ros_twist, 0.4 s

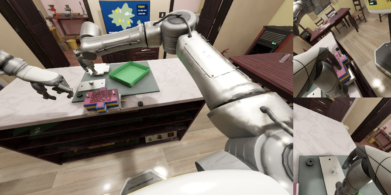R 723 130 148, 1 2 -100, 77 64 2, 22, tips 15 23 126, 18 75 122, 7 47 79, -11 44 70. L 530 231 154, 0 0 -100, 14 99 0, 28, tips 15 -20 122, 17 -81 123, 7 -47 80, -11 -44 72. Base. Head -19 46. Camera 132 -24 465, 66 -22 -72, -32 -95 0

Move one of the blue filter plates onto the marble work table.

right_twist: {linear: {x: -0.065, y: -0.039, z: 0.001}, angular: {x: -0.01, y: -0.01, z: 0.57}}
right_gripper: {position: 0.028}
right_thumb: {thumb_x: 0.002, thumb_y: -0.004, thumb_z: -0.009}
right_index: {index_x: -0.003, index_y: 0.016, index_z: 0.004}
right_middle: {middle_x: 0.000, middle_y: -0.001, middle_z: 0.003}
right_ring: {ring_x: 0.000, ring_y: 0.000, ring_z: 0.004}
left_twist: {linear: {x: -0.034, y: -0.146, z: -0.005}, angular: {x: 0.00, y: 0.00, z: 0.00}}
left_gripper: {position: 0.028}
left_thumb: {thumb_x: 0.000, thumb_y: 0.000, thumb_z: 0.000}
left_index: {index_x: 0.000, index_y: 0.000, index_z: 0.000}
left_middle: {middle_x: 0.000, middle_y: 0.000, middle_z: 0.000}
left_ring: {ring_x: 0.000, ring_y: 0.000, ring_z: 0.000}
cmd_vel: {linear: {x: 0.000, y: 0.000}, angular: {z: 0.000}}
head: {pan: 0.00, tilt: 0.00}
